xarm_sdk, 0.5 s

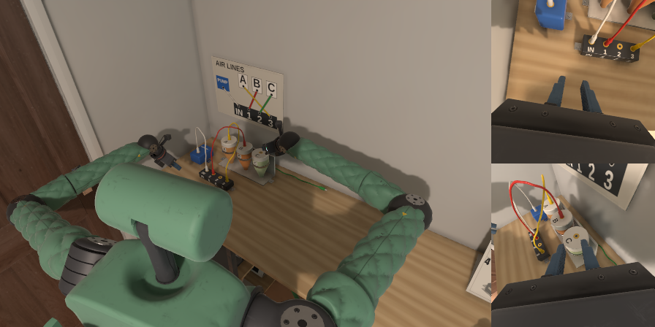R 946 137 232, 52 63 -58, 77 -64 0, 30. L 807 552 125, 47 -19 -86, -37 -93 0, 30. Base. Camera -198 -292 1094, 71 34 -61, 38 -92 -6
right.set_servo_cartesian([946.3, 136.9, 231.8, 179.8, -54.7, 50.7])
right.set_gripper_position(234)
left.set_servo_cartesian([806.8, 552.4, 125.4, 179.9, -30.3, -21.9])
left.set_gripper_position(234)
base.move(0.0, 0.0, 0.0)

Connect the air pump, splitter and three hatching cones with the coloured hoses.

right.set_servo_cartesian([949.1, 10.1, 169.2, 180.3, -49.9, 43.5])
right.set_gripper_position(327)
left.set_servo_cartesian([807.2, 552.1, 125.6, 179.9, -30.2, -21.9])
base.move(0.0, -0.1, 0.0)
